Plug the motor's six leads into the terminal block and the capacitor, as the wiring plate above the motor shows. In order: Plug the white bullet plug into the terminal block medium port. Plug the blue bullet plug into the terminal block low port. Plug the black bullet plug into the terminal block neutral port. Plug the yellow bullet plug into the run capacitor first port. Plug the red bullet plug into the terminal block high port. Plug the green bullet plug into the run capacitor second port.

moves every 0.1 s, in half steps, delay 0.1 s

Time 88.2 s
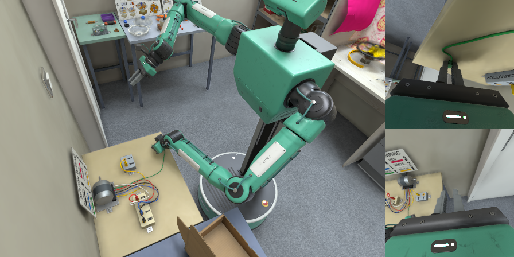C548 R438681477431564467457500590016e495631584 L464757442450578538440500420010e558707357

hold
L504486498
L505472496
L506458494494506501500
L507452493486512503500
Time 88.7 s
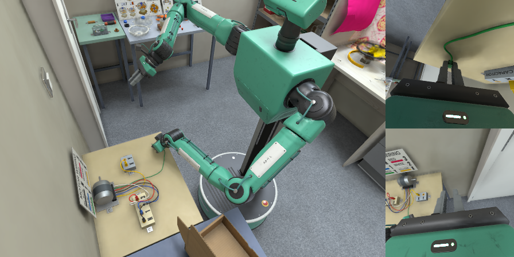C548 R438681477431564467457500590016e495631584 L464752442450578537438498421010e557705355

L507460493479518504500e470458484
L504470493475524506500
L504478493475526506500
L504480493475526506500
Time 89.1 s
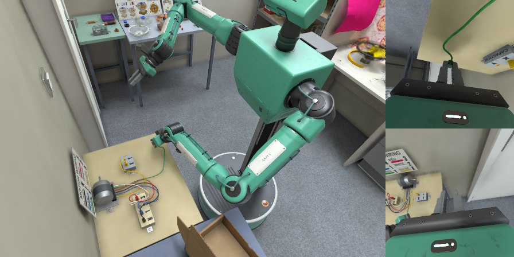C548 R438681477431564467457500590016e495631584 L465746440453582531427483434010e551696351

L505482491472526507500
L504482490472524507500
L504484490472524507500
L502486492475526506500
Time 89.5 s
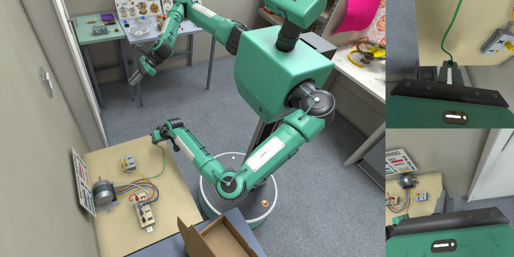C548 R438681477431564467457500590016e495631584 L465742438454586523417468454010e546689351

L502488492475526506500
L502488489472524507500
L502488489472524507500
L502490489474524508500
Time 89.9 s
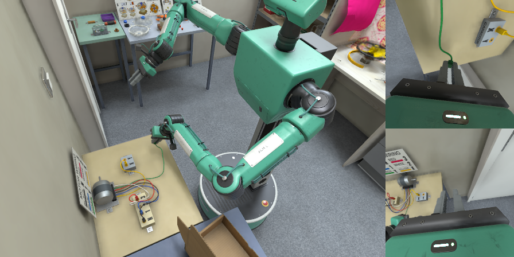C548 R438681477431564467457500590016e495631584 L465740436453587515413458475010e543684350

L502492489475526506500
L500492488474526505500
L497492489472524507500
L497494489474524508500
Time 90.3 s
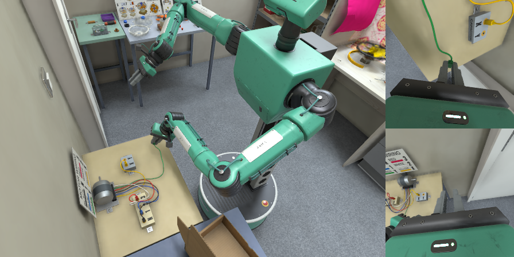C548 R438681477431564467457500590016e495631584 L465739434451587507413451501010e539677351

L497494489474526508500e483468504
L498494487472526507500e482466506
L496494488474524505500e483470508
L495496490475524506500e486474508
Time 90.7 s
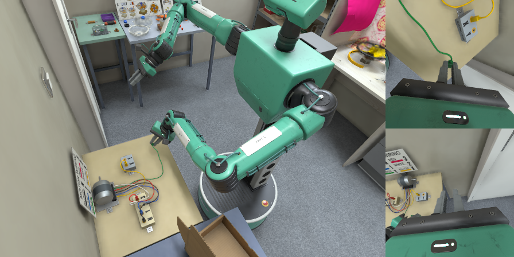C548 R438681477431564467457500590016e495631584 L463738431447585499419450531010e535669352

L495498490474524508500
L494498487472526507500
L492498486472526507500
L491496488474524508500
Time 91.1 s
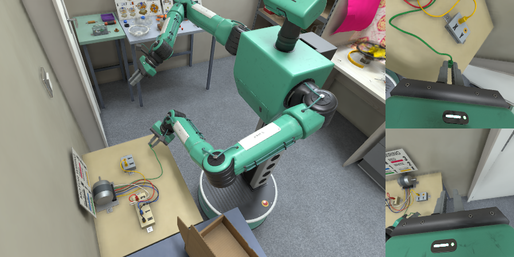C548 R438681477431564467457500590016e495631584 L462738429443582493428454553010e533665353

L490498489475524506500
L488500488475526506500
L487500487474526508500
L485498486472524507500
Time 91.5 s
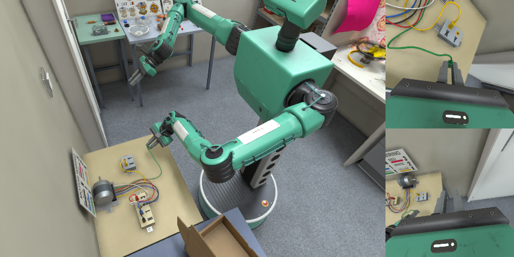C548 R438681477431564467457500590016e495631584 L459739427437577489443463573010e531660355

L483500485472524507500
L482502487474524508500
L482500487474526508500
L481500486475526506500
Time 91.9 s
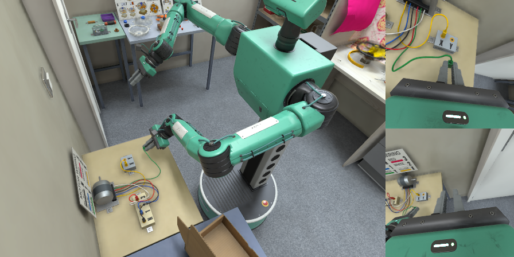C548 R438681477431564467457500590016e495631584 L454739424431571487459477588010e529656357

L478500486475524506500
L474502484474524508500
L467504482477522507500e490488520
L461506479481518505500e491492518
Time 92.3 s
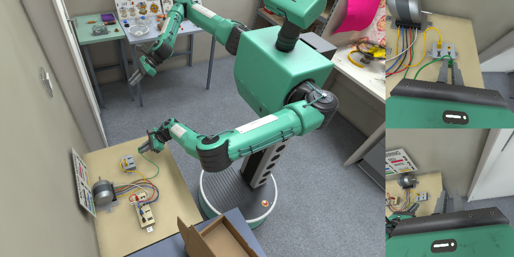C548 R438681477431564467457500590016e495631584 L449740421425565487478494597010e527652359

L465504481489510503500e494498513
L476504485
L486500492
hold
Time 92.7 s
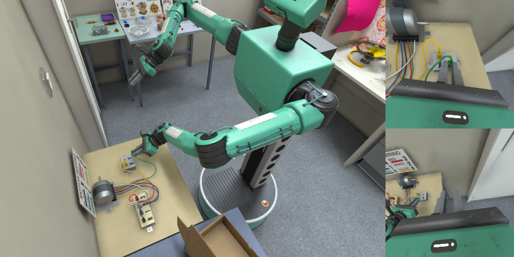C548 R438681477431564467457500590016e495631584 L441741417423563487484500599010e526651361

hold
hold
hold
L492498498
L479498496
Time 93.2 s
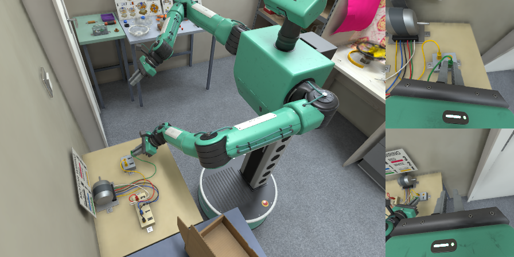C548 R438681477431564467457500590016e495631584 L441742417423563487484500599010e526652362

L467500496
L461504495
L465512495
L476518497
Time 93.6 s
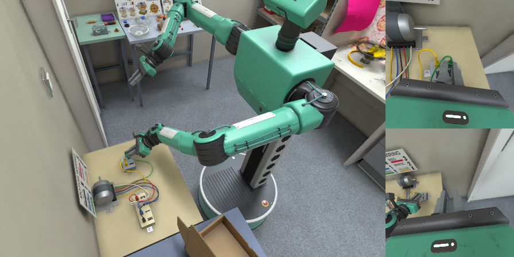C548 R438681477431564467457500590016e495631584 L433743416423563487484500599010e525653365

L489518498
L498512499
L504510498
L504508498e502520501
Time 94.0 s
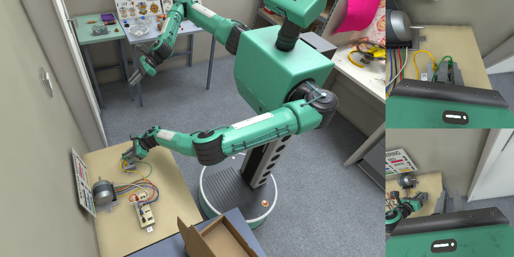C548 R438681477431564467457500590016e495631584 L430747416423563487484500599010e525657368

L503510499e507526497
L503512499e507528500
L503516499501502498500e505522503
L503520499500502496500
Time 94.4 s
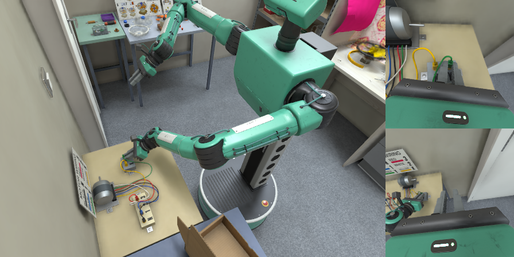C548 R438681477431564467457500590016e495631584 L430749416423563488484500599010e526661367

L503520499501500494500
L503524499
L503524499501500494500
hold
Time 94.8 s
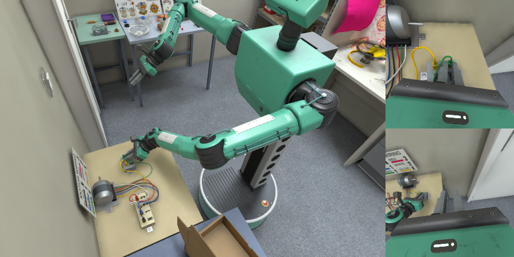C548 R438681477431564467457500590016e495631584 L430749416423563487484501599010e526662367

hold
hold
L503514499502500497500
L503504499501500498500
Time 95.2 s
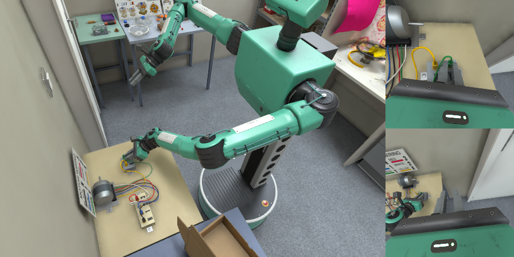C548 R438681477431564467457500590016e495631584 L430749416423563487484501599010e526662367

L503498499501500498500
L503494499502500501500
hold
hold
